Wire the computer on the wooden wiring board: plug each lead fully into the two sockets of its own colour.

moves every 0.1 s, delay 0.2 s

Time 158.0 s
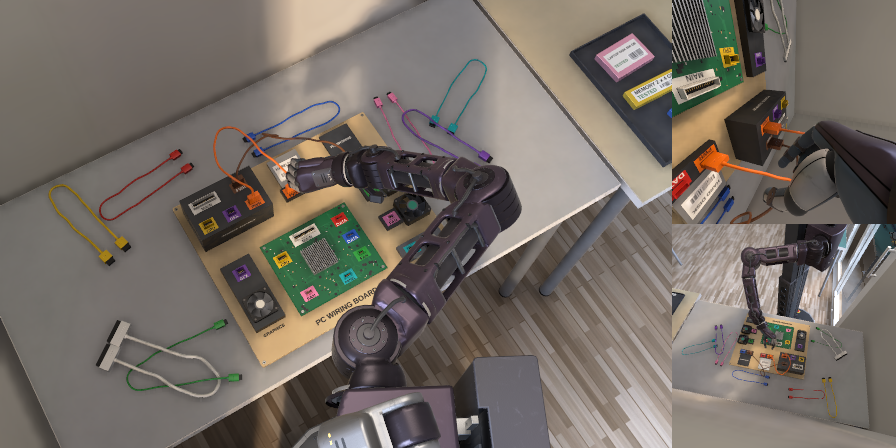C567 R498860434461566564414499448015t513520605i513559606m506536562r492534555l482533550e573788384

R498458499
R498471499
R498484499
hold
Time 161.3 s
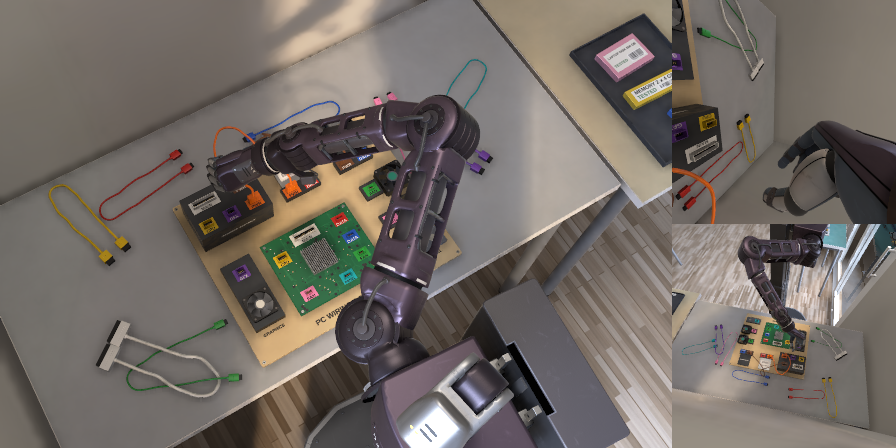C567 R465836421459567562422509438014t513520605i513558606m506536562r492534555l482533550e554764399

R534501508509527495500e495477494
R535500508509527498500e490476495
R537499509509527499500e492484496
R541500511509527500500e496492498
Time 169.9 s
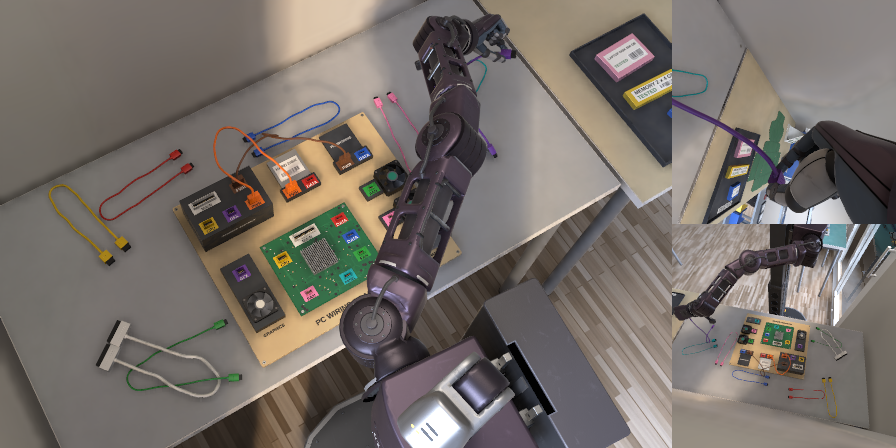C567 R592822483579560484518503598005t512526604i513550605m506538553r492536547l482535543e554777401

R468454519494480486500e479480503
R461457514493480485500
R456462510493480483500
R454467507493480482500
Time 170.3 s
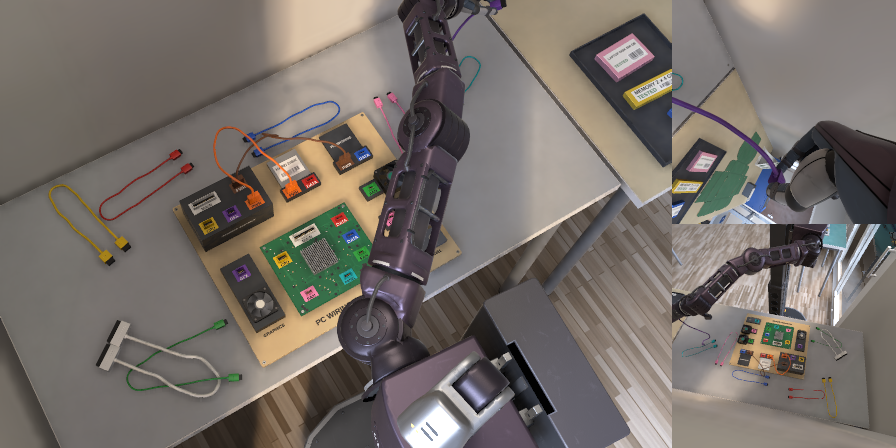C567 R582802494590544503491511599005t512526604i513550606m506538553r492536547l482535543e546768402

R451471504493480481500
R449476500493481480500t502516495i503484494
R447480496493481479500t502514495i503486494
R446484493492482479500t501512496i502487495
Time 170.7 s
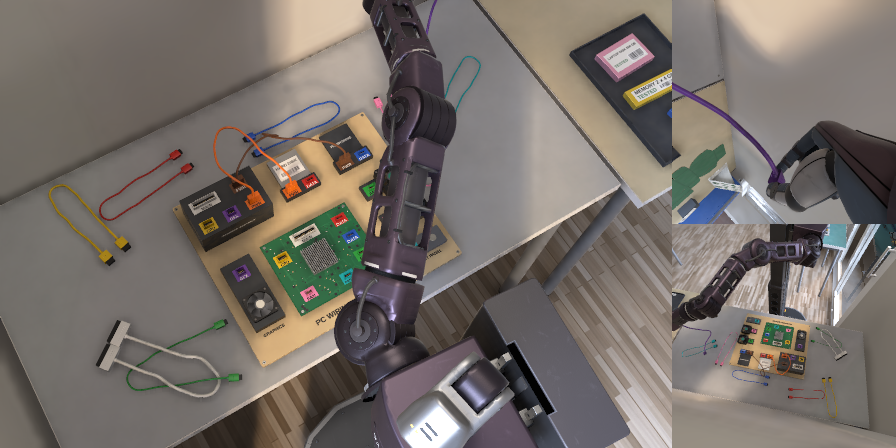C567 R564789497594523524471524593005t512526604i513550606m506538553r492536547l482535543e542760401

R446487490492483478500t502514495i502486494
R447491488493483478500t502516495i502484494
R447493486493484478500t502518494i503483493
R445496484493484477500
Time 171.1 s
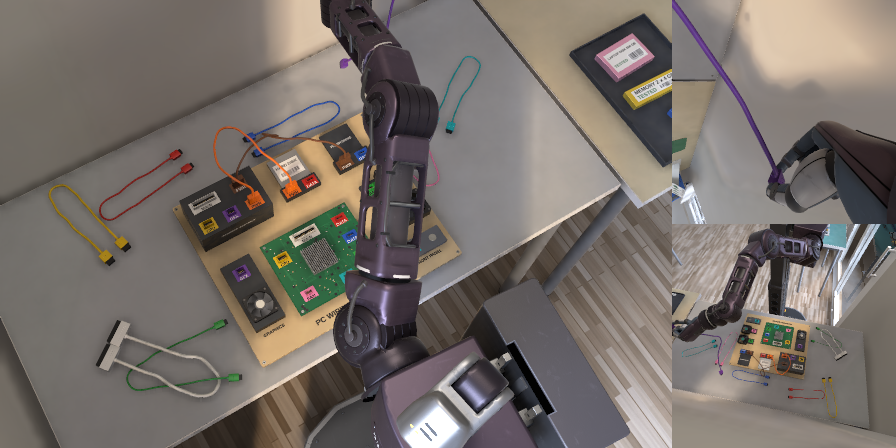C567 R542781496588499547459545579005t512526604i513550605m506538553r492536547l482535543e533750397

R445499482492485476500t502515495i503485494
R449502481492485476500t502516494i503483493
R451504479493486476500t502517494i503482493
R450507477493486475500
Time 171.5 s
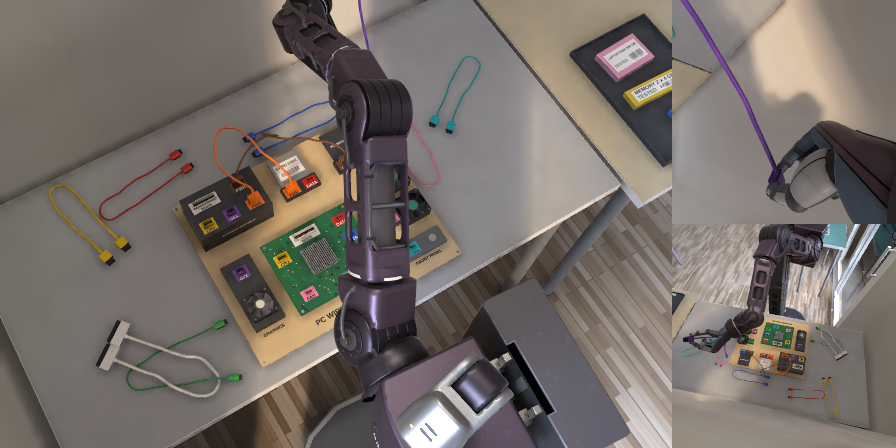C567 R516779490568476569462569562005t512526604i514550605m506538553r492536547l482535543e521742393

R452509476493486475500t502516495i503484494
R456511476493486475500t501510497i502489496
R460513475494487475500t501512497i502487496
R460515474494487474500t501508498i501492497
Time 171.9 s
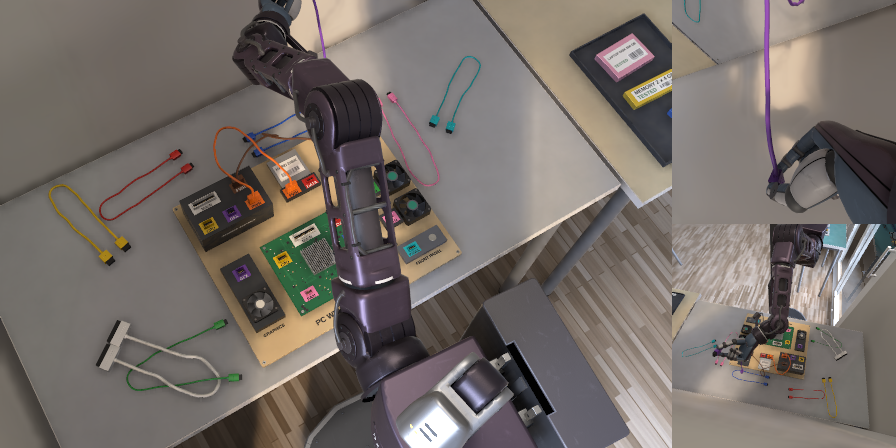C567 R495782482541464584479586547005t512526604i513550605m506538553r492536547l482535543e510739389

R462517473493488474500
R467518473493488474500
R472519473493488474500r500500501
R474520473494488474500
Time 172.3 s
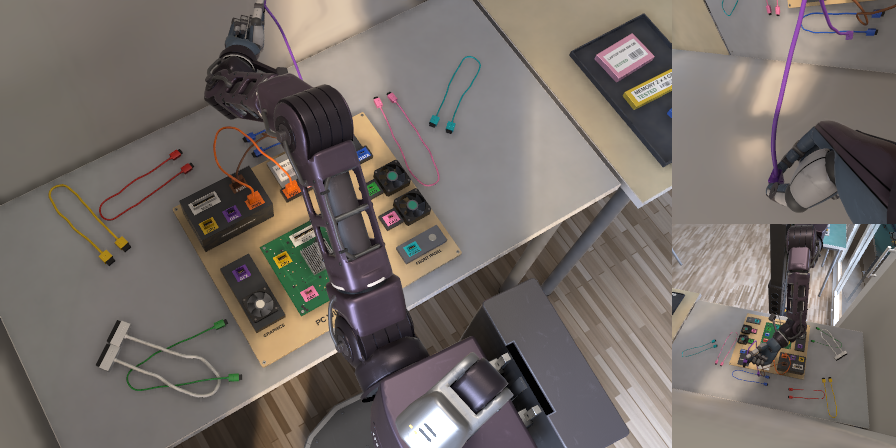C567 R477789471511463592506593537006t512526604i513551605m506538553r492536547l482535543e501739385

R476522472494488474500
R480524472493488474500
R485524472493489474500
R489524473493489474500i502490497
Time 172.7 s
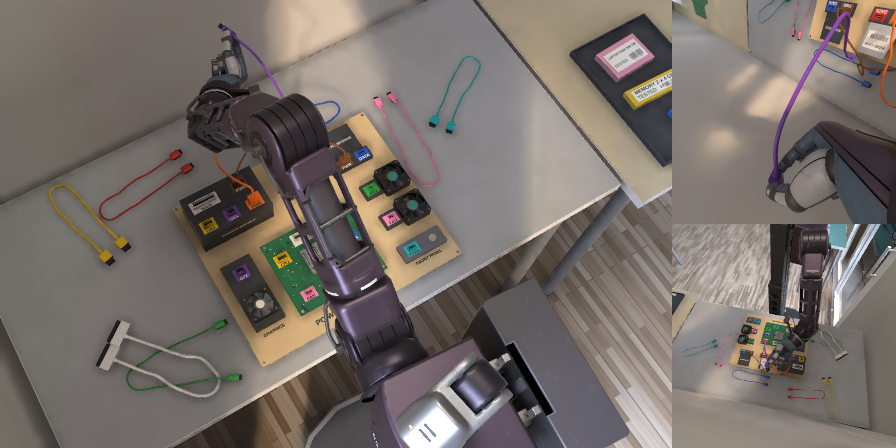C567 R467798462485471594531589532006t513526604i513551605m506538553r492536548l482535543e495739382

R491524472493489474500t500511497i502488496
R493525472493489473500t500512496i502487495r500500499
R498525472493490473500t500511497i501489497
R503525473493490474500t501509497i502490497
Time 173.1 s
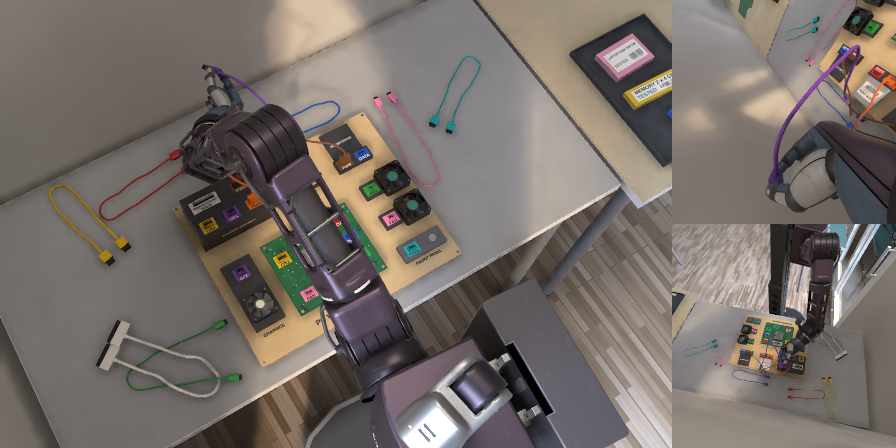C567 R461809450462491592558575531006t513526604i513551605m506538553r492536548l482535543e488740378

R506525473492490474500t501510497i502489496
R507525473492490474500t501508498i502490497
R509525472492490473500t501510497i502488496
R513524473492490473500t501512497i502487496
